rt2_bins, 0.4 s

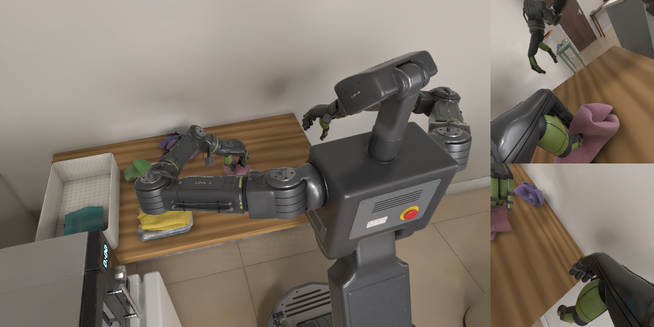R 448 -68 1018, 8 3 -100, 90 43 9, 58, tips 15 11 124, 21 83 125, 4 83 126, -12 84 121, -28 85 109. L 412 224 965, 0 -22 -98, -1 98 -22, 8, tips 15 -25 124, 17 -48 124, 4 -48 126, -13 -47 122, -28 -88 110. Base. Camera -444 442 1863, 68 -19 -71, -29 -95 -3

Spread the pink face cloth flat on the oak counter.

0 128 128 128 128 128 128 101 128 128 128 128 128 128 128 128 128 128 128 128 128 128 128 128 142 119 115 128 129 255 128 128 128 128 128 128 128 128 128 128 128 128 128 128 128 128 128 128
